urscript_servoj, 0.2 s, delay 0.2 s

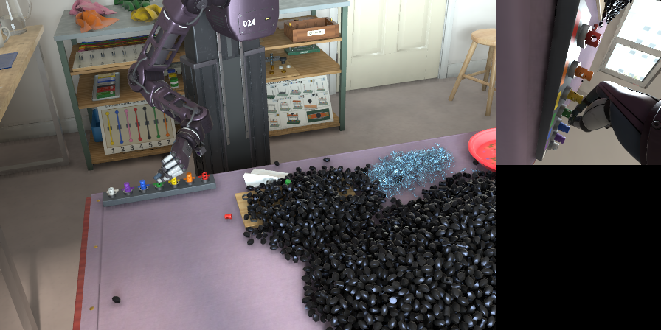R joints -34 24 -2 118 -53 -69 17, 259 -408 49, -13 -90 -43, 99 -14 0, 0, tips 13 31 105, 14 45 106, 5 37 60, -8 33 53, -18 33 48. Torso joints 663. Base. Camera 1402 -781 733, -76 42 -49, 52 85 -7
servoj([-0.5964, 0.4251, -0.0287, 2.0612, -0.9189, -1.2074, 0.3039])
rq_move(255)
set_thumb([0.013, 0.031, 0.105])
set_index([0.014, 0.045, 0.106])
set_middle([0.005, 0.037, 0.060])
set_ring([-0.008, 0.033, 0.053])
set_little([-0.018, 0.033, 0.048])
set_torso([0.663])
set_base([0.000, 0.000, 0.0000])

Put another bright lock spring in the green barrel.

servoj([-0.5976, 0.4259, -0.0288, 2.0611, -0.9190, -1.2067, 0.3056])
rq_move(245)
set_thumb([0.013, 0.026, 0.105])
set_index([0.013, 0.050, 0.106])
set_middle([0.005, 0.037, 0.059])
set_base([0.000, 0.000, 0.0003])
